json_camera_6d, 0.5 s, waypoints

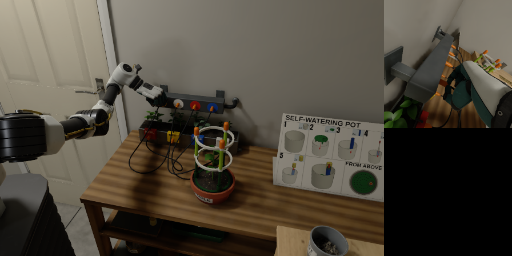R -145 -97 1253, 24 77 59, 94 -4 -33, 0, tips 16 38 106, 19 53 108, 6 45 62, -10 43 56, -22 42 51. Base. Camera 823, 0 -84 -54
{"arm": {"position": [-0.145, -0.097, 1.253], "rotation": [0.236, -0.635, 0.736, 0.942, -0.036, -0.333], "gripper": 0.000, "thumb": [0.016, 0.038, 0.106], "index": [0.019, 0.053, 0.108], "middle": [0.006, 0.045, 0.062], "ring": [-0.010, 0.043, 0.056], "little": [-0.022, 0.042, 0.051]}, "base": [0.000, 0.000, 0.000]}

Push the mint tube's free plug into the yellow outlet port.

{"arm": {"position": [-0.144, -0.098, 1.254], "rotation": [0.227, -0.642, 0.733, 0.945, -0.038, -0.326], "gripper": 0.000, "thumb": [0.020, 0.056, 0.094], "index": [0.023, 0.034, 0.094], "middle": [0.006, 0.045, 0.063], "ring": [-0.010, 0.043, 0.056], "little": [-0.022, 0.042, 0.051]}, "base": [0.000, 0.000, 0.000]}
